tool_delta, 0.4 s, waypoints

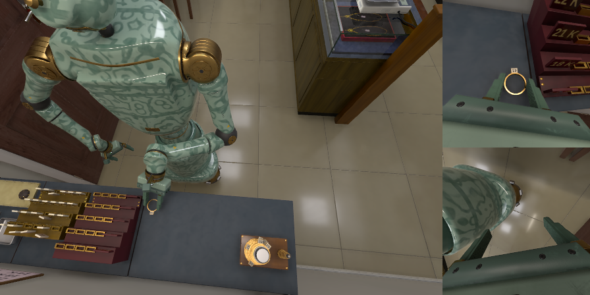R -634 1104 448, 24 97 8, -87 25 -43, 110. L -296 784 107, -23 69 -68, -95 0 31, 45. Base. Camera 1650, -3 92 40, 100 4 0

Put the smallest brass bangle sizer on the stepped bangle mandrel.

R500500500 L515489487501500499494 B500500500
